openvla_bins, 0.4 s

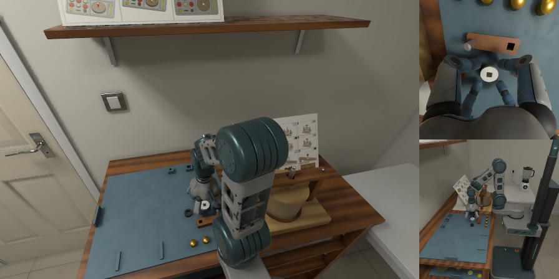R -20 260 753, 0 79 61, -92 -24 31, 53, tips 0 -36 157, 36 0 157, 0 36 157, -36 0 157. Base. Head -13 38. Camera 709, 0 -79 -62

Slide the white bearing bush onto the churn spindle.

128 130 130 128 128 128 85 128 128 128 128 128 128 128 128 128 128 128 128 128 128 128 128 128
